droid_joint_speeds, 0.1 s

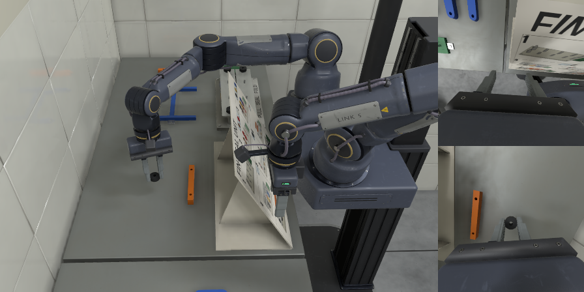R joints -5 91 72 53 -83 85 -50, 555 128 928, -5 17 -98, 96 29 0, 25. L joints -48 -22 -55 132 -42 65 14, 252 328 1043, 0 0 -100, 0 -100 0, 65. Torso joints 583. Base. Camera 405 976 1759, -2 -76 -65, -100 3 0

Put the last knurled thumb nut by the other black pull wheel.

[0.61, -0.30, 0.17, 1.02, 0.04, 0.18, -0.12, 1.00, 0.00, -0.01, 0.01, -0.01, 0.00, 0.02, 0.00, 0.41, -0.004, 0.000, 0.000, 0.00]
